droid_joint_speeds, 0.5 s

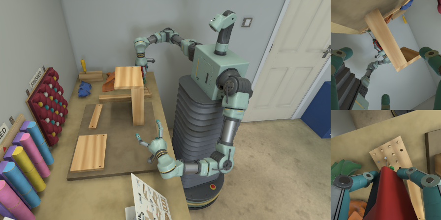R joints 80 86 -83 117 -126 111 140, 335 -467 175, -7 -1 -100, 82 57 -6, 38, tips 0 -23 146, 26 15 146, -24 13 146. L joints 16 30 -6 92 -92 98 -16, 446 144 171, 4 -100 -3, 100 4 1, 128, tips 0 72 146, 62 -36 147, -62 -37 147. Torso joints 427. Base. Camera 653 827 900, -30 -72 -63, -94 33 6

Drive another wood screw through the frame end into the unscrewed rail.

[-0.04, -0.01, -0.01, -0.01, 0.01, -0.06, 0.03, 0.83, 0.000, 0.000, 0.000, 0.000, 0.000, 0.000, 0.000, 0.000, 0.000, 0.00, 0.00, 0.00, 0.00, 0.00, 0.00, 0.00, 0.09, 0.000, 0.000, 0.000, 0.000, 0.000, 0.000, 0.000, 0.000, 0.000, 0.000, 0.000, 0.000, 0.000]
